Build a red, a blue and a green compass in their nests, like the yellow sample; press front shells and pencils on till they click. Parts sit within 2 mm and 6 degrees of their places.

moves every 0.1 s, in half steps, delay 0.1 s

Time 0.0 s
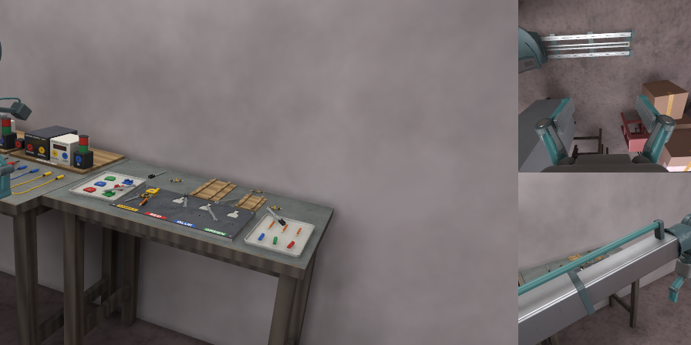C517 R394569422500600500595500467096e372518433

hold
B500499500
B500495502
B500489503
B500483505
B500478507
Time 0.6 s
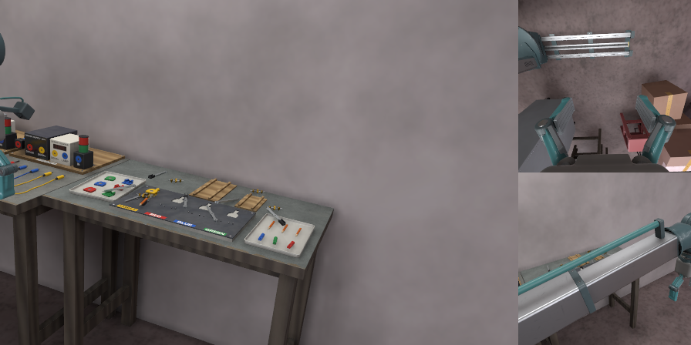C517 R396569422500600500595500468096e374518433

B500473509
B500467510
B499462511
B499458512
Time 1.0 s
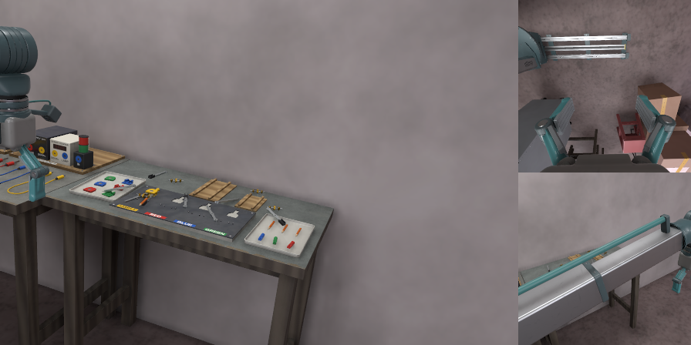C517 R409569424500600500595500470096e387518434

B499454514
B498449516
B497445517
B496441517
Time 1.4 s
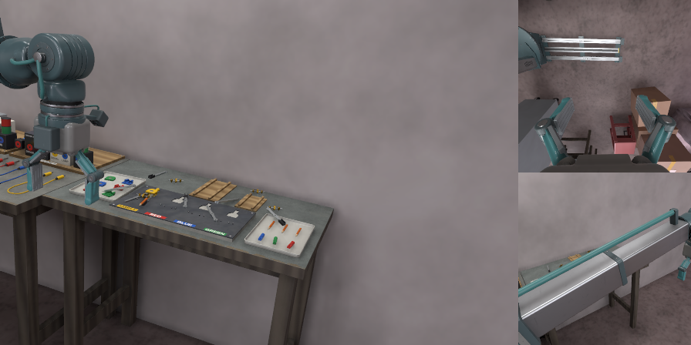C517 R430569426500600500597500474096e408518435

B495438518
B494435520
B493433521
B492431521
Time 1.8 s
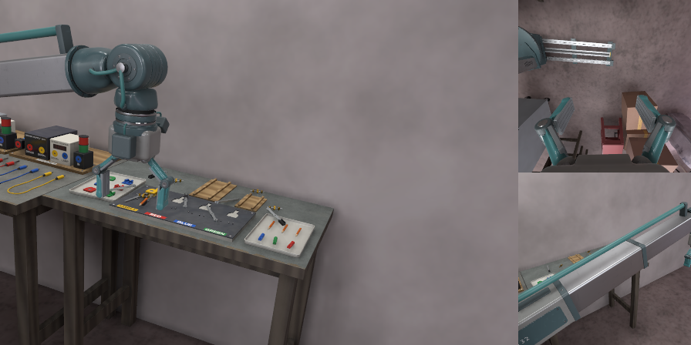C517 R459569429500600500598500480096e436518437

B490429521
B489427522
B488426522
B486426522
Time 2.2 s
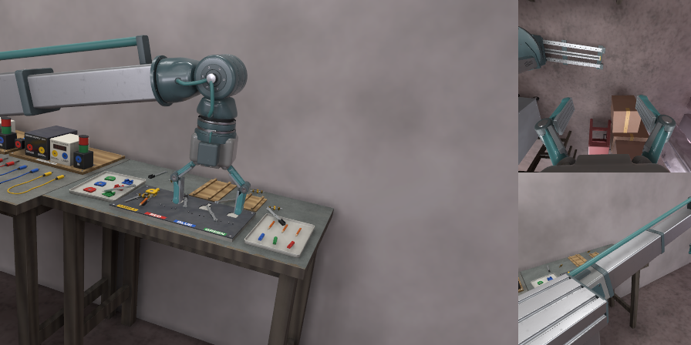C517 R492569433500600500599500486096e468518439

B485426523
B484427523
B482428522
B481429521
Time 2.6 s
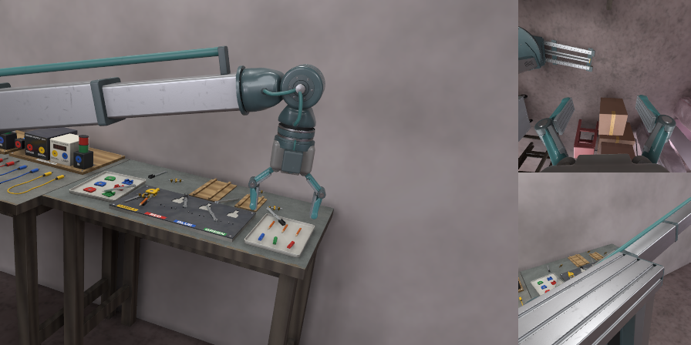C517 R525569437500600500600500493096e501518442

B481431521
B481433521
B481436521
B480439519
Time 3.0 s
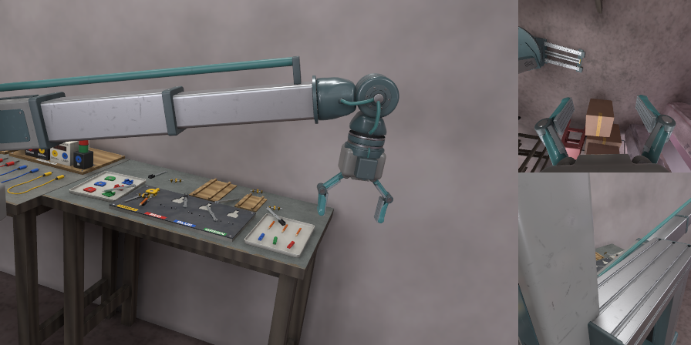C517 R556569441500600500600500499096e532518445

B480443518
B481446517
B481450516
B482454515
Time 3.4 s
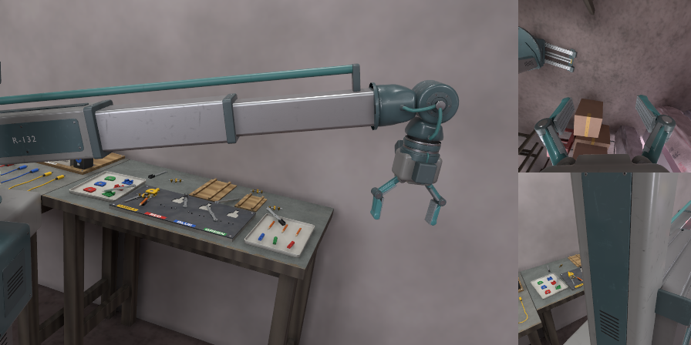C517 R582569445500600500600500504096e557518447

B483458514
B484463513
B486468511
B488472509
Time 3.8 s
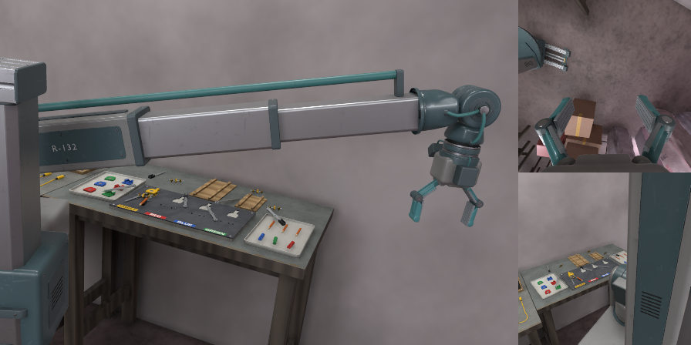C517 R600569448500600500600500509096e576518449

B490477507
B492482506
B494487504
B496492503
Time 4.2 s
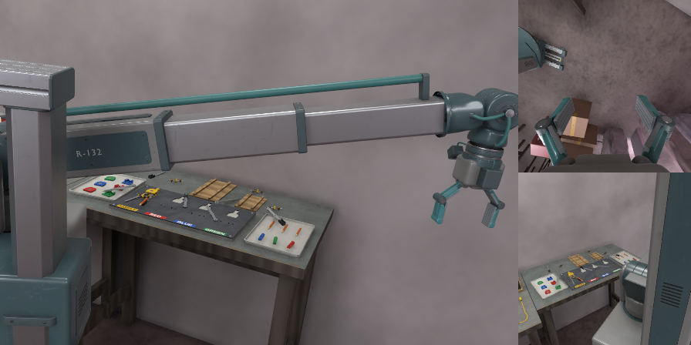C517 R611569449500600500599500511096e587518450

hold
hold
hold
R482500513500502500460
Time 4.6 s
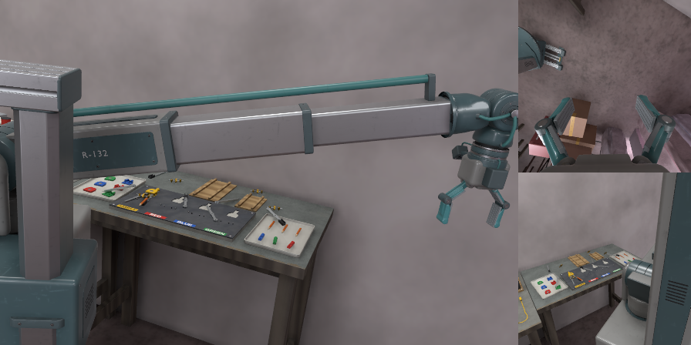C517 R613569450500600500599500512096e589518450

R461502529500504500460
R432500553500508500460
R412500567500510500460
R399500577500512500460
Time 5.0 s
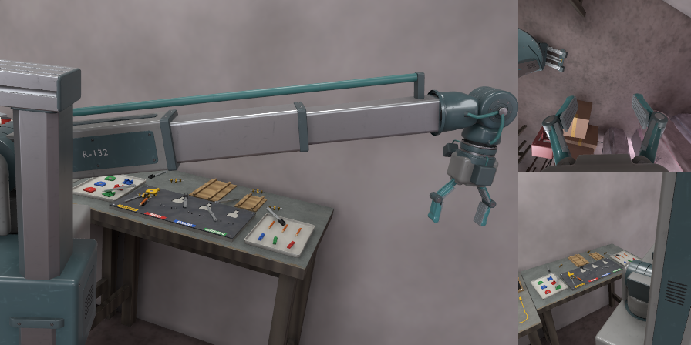C517 R607569454500600500600500509081e583518454

R391500584500514500460
R390500585500514500463
R388500586500514500500
R390500585501514502500
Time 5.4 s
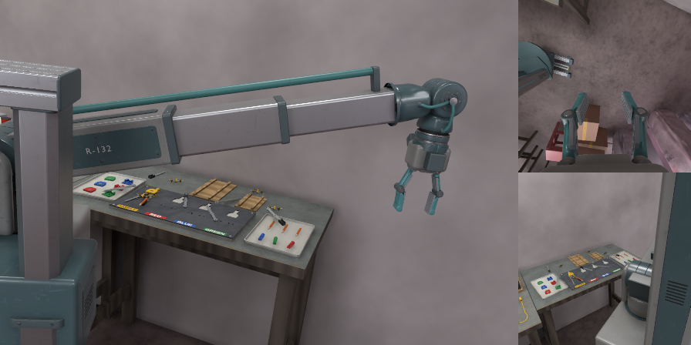C517 R590569468500600500600500502056e565519466

R388500586501514502500
R388500586501512502500
R388500586500512500500
R390502585500512500500
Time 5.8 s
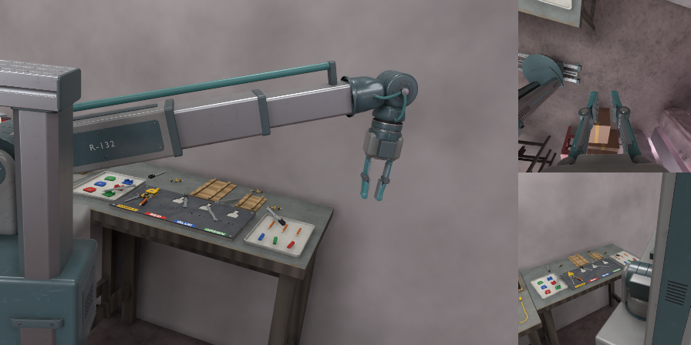C517 R571569482500600500600500494019e547519478

R390502585500514500500
R390502585501514502500
R388500586501514502500
R388500586501514502500
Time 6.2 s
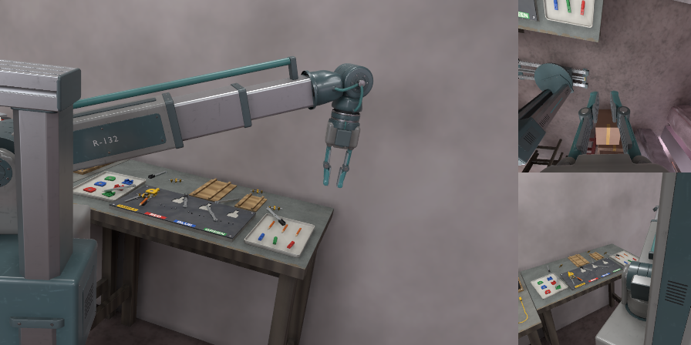C517 R552569497500600499599500486019e529520491

R388500586500514500500
R388500586500512500500
R391500586502512499500
R391500586503512501500
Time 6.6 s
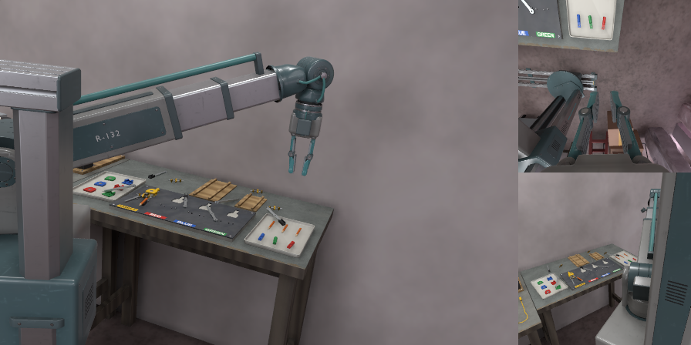C517 R533569512500600499598499478019e511520503

R390500585501514502500
R388500586501514502500
R388500586501514502500
R388502586501514502500
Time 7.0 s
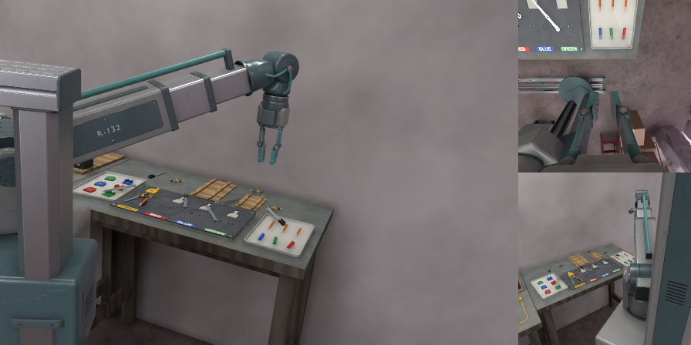C517 R514569526500600499596499470019e493521514

R390502585501514502500
R388502586500512500500
R388500586500512500500
R388500586500512500500
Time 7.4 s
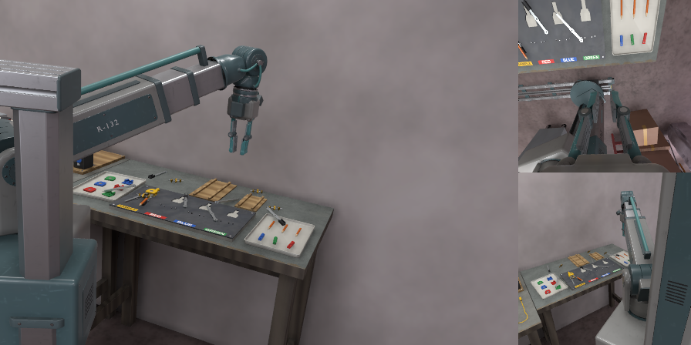C517 R495570541500600499593499463019e477521526

R390500585503514501500
R390500585503514501500
R390500585501514502500
R388500586501514502500
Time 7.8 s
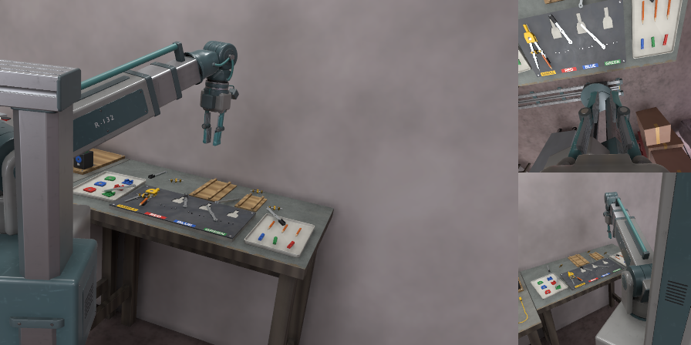C517 R476570555501600500590499456019e460522537

R389502587501514502500
R388504586501514502500
R390506585501512502500
R390512585501512502500
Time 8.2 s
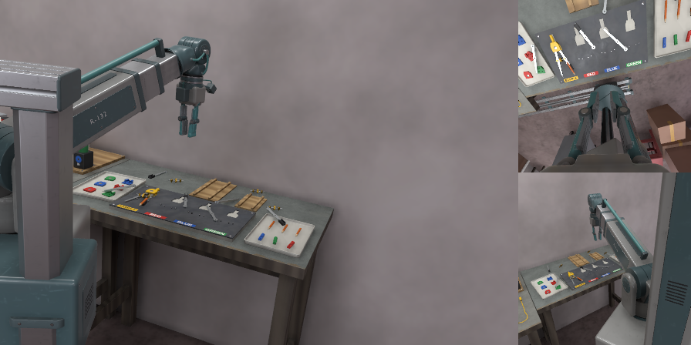C517 R456570570501600499586499448019e445522550

R391518586501512502500
R392528585501514502500
R393536583501514502500
R396544581500512500500
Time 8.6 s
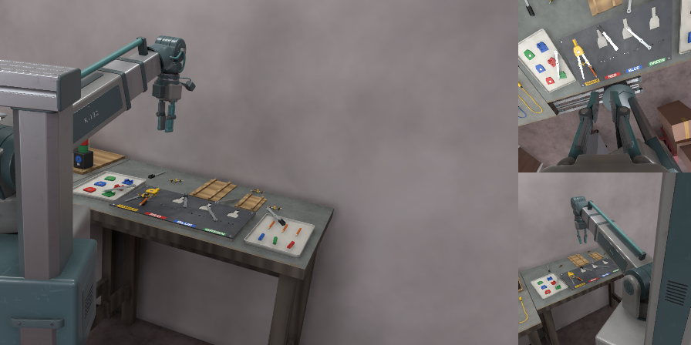C517 R438573585500600499582499442019e430524563

R397554578502512499500
R402566575501512502500
R409578571501512502500
R419592563501510502500
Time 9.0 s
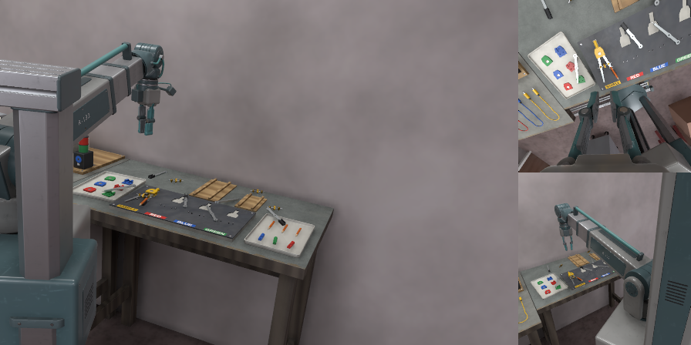C517 R420581598501600499577499436019e415531575

R426604556501508502500
R439614547501506502500
R452614537501506502500
R469584522
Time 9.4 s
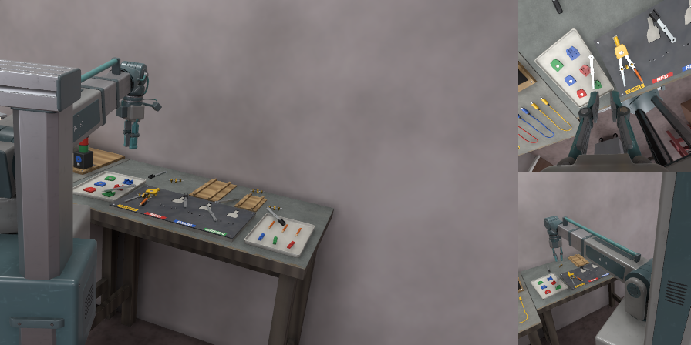C517 R407598608500600499573499432019e404545584

R485544511502502499500
hold
hold
R500500500
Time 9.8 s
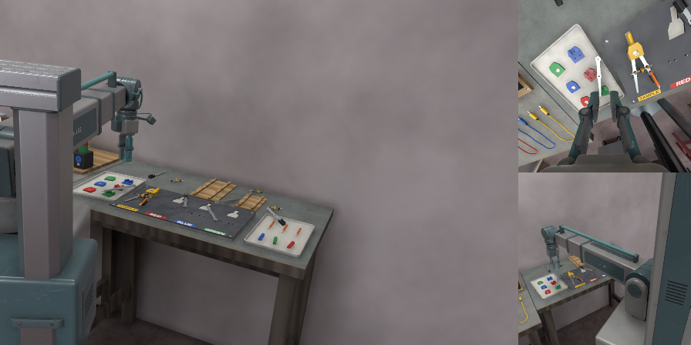C517 R403609611500600500572500431019e401554586

hold
R497522502
R491562508
R487592510500502500500
R489596509
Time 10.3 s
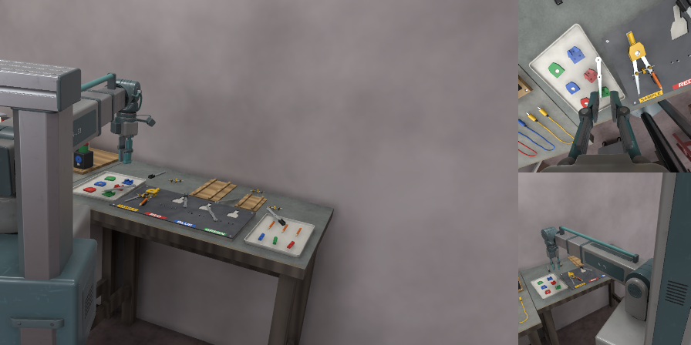C517 R403613612501600500572500431019e401557587

R493580504
R497558502
R498536501
R500520500
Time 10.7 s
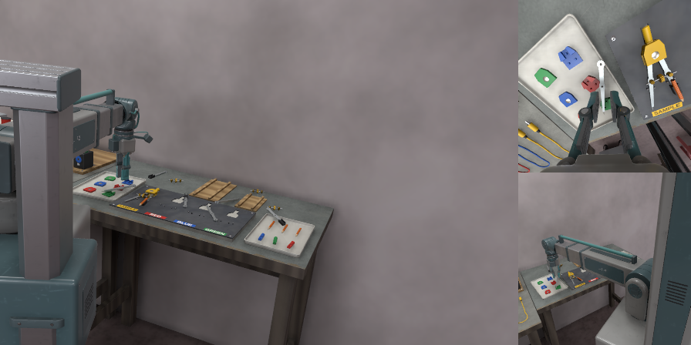C517 R401627613501600500572500430019e399569588

R500508500
hold
hold
hold
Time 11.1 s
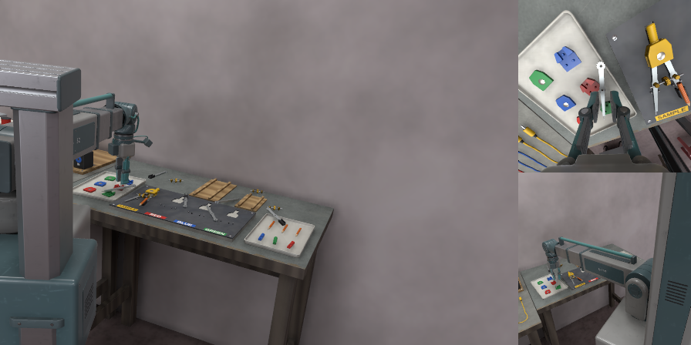C517 R401630613501600500572500430019e399571588

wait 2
R500506504
R499514510
R499524510
R500530507
R499528503
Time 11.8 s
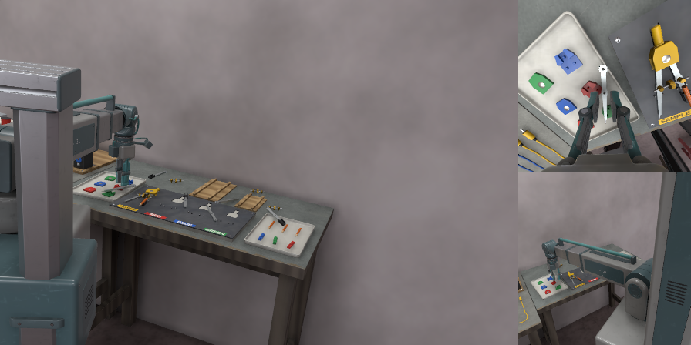C517 R401632614501600500572500430019e399573589

R500520500
R500512500
hold
hold
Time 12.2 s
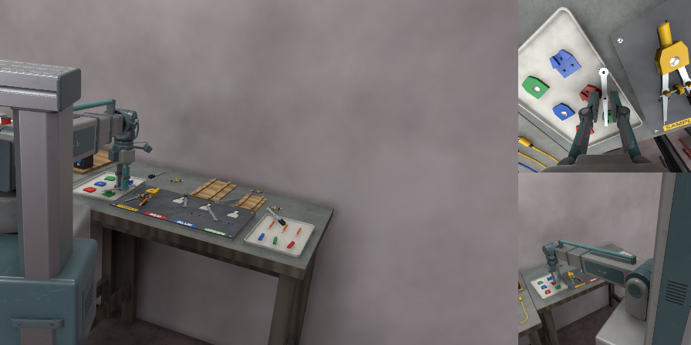C517 R401636614501600500572500430019e399576589

R500500500500500500490
hold
hold
hold
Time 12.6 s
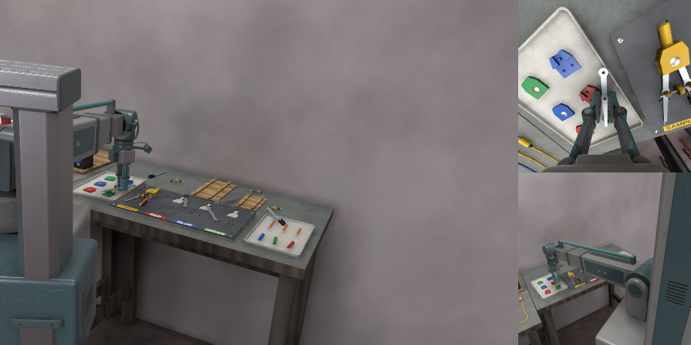C517 R401636614501600500572500430011e399577589

R500500500500500500497
hold
hold
R500494500
R503484501
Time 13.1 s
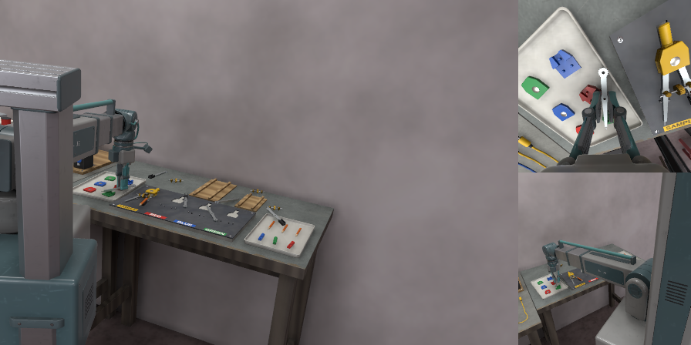C517 R401636614501600500572500430010e399576589

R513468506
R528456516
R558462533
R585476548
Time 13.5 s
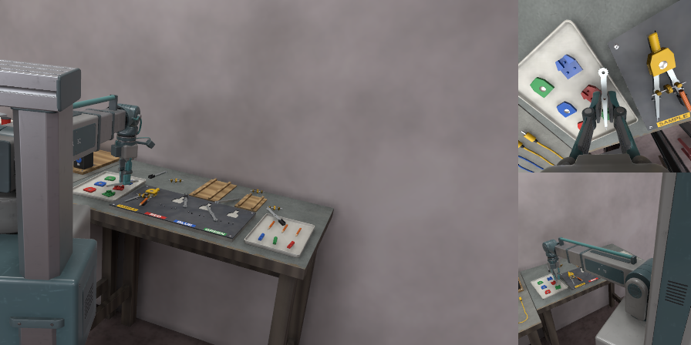C517 R404630616501600500571500430010e401573590

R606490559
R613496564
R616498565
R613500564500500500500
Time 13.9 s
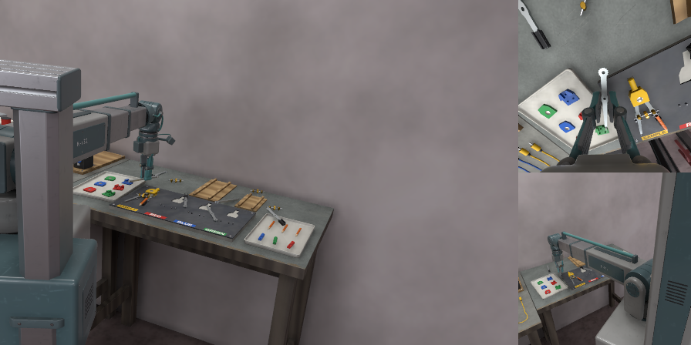C517 R421628625500600500572500430011e415570599

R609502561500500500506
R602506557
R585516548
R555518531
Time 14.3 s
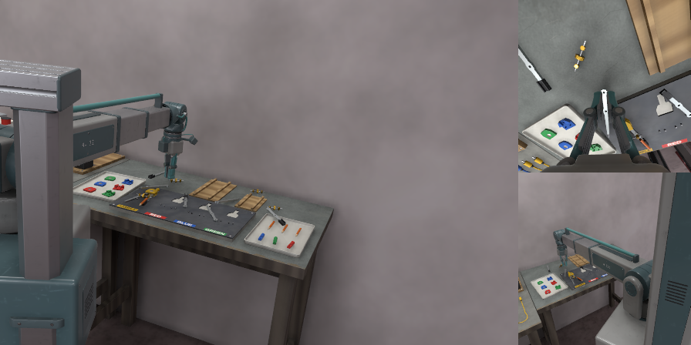C517 R439629636500600500572500430007e431571611

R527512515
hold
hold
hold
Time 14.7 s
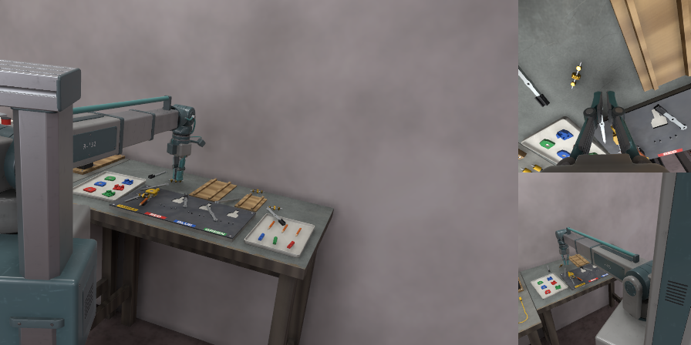C517 R445631639500600500572500430007e438573615

R493482495500498500539
R481464488
R453456467500494500500
R424464449500490500500
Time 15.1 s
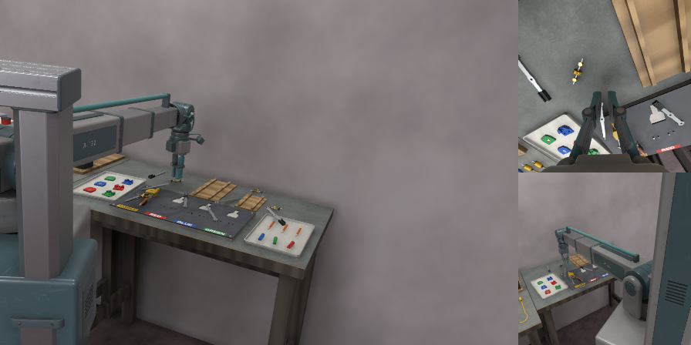C517 R443627637500600500572500431015e437570614

R401480433500484500500
R391490424500482500500
R389496421500482500500
R388500422500484500500
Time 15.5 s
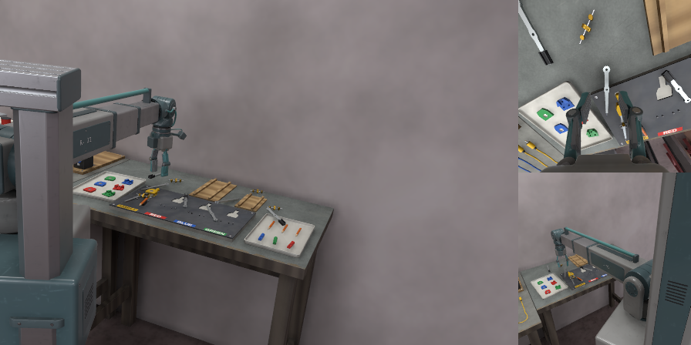C517 R427624626500600500578500437046e424566604

R388500422500484500500
R389502423498484501500
R392510426498484501500
R401522433498484501500
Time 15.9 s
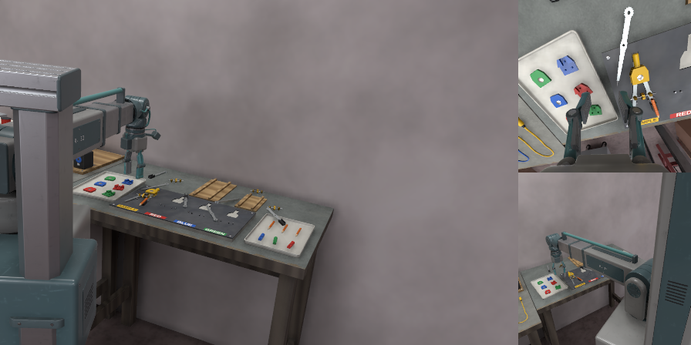C517 R408624613501600500584499445046e407566590

R422538446501488502500
R445548460501490502500
R469548479
R485538490
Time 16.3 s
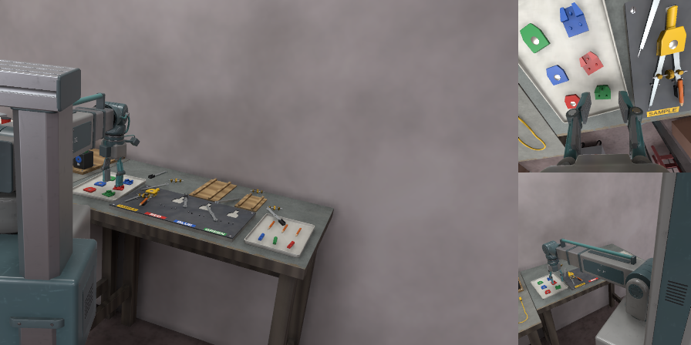C517 R395630604500600500587500451046e395571579

R495524496
R499512498
hold
hold
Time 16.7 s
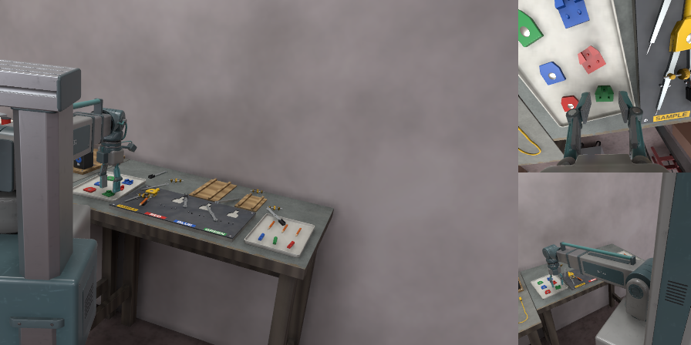C517 R394634603500600500588500452046e393575578

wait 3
R498508501
R498514501500502500500
R498518501
R500516500
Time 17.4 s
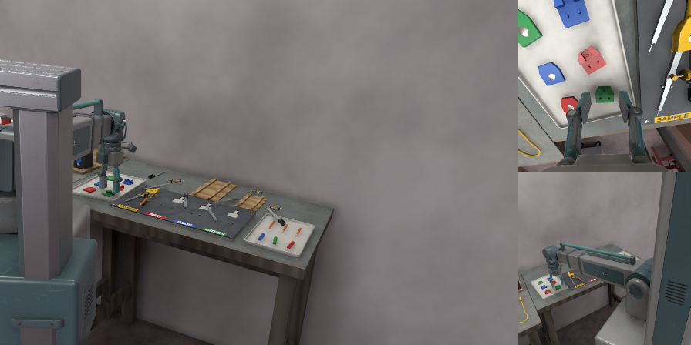C517 R394635603500600500588500452046e393576578

hold
hold
hold
R500500500500500500484
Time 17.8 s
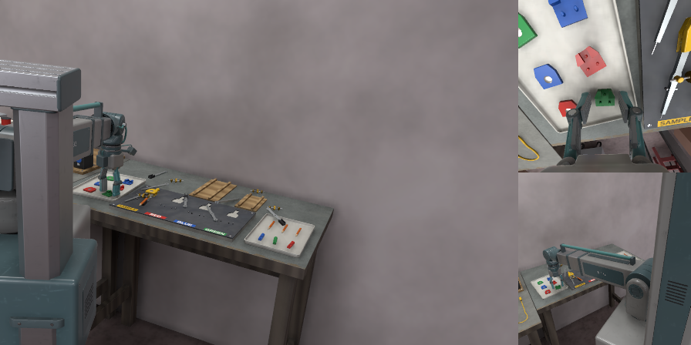C517 R394637603500600500587500451046e393578578

hold
hold
hold
R500500500500500500494
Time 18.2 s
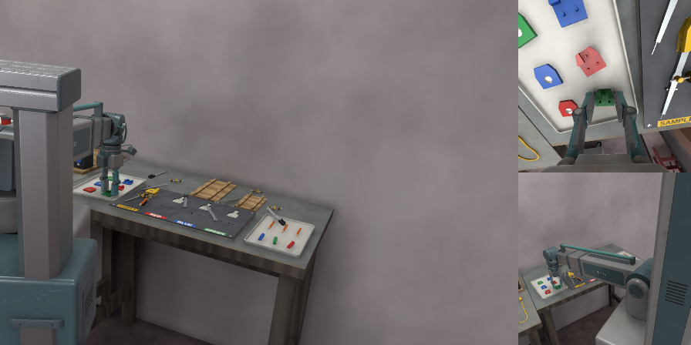C517 R394637603500600500587500451033e393578578

hold
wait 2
R500494500
R500484500
R506460499
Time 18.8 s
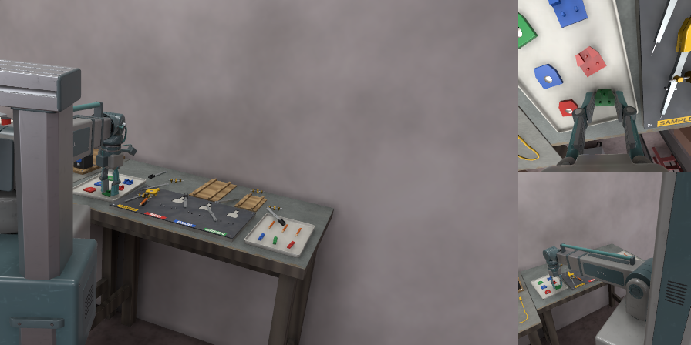C517 R394637603500600500587500451033e393577578

R519440496
R551430492500498500500
R583434487500496500500
R610454483499494498500
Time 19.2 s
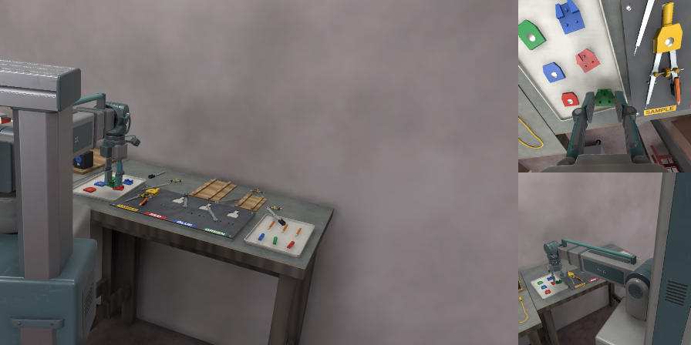C517 R398627602500600500588500452033e396570578

R624472479499492498500
R631488480499492498500
R635496478
R635500478500494500500
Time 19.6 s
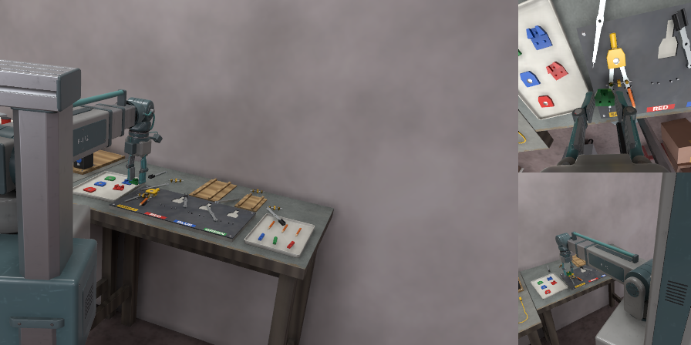C517 R419622599500600500590500455033e412565575

R635500478500494500500
R633500479499492498500
R633500479499492498500
R633500479499492498500
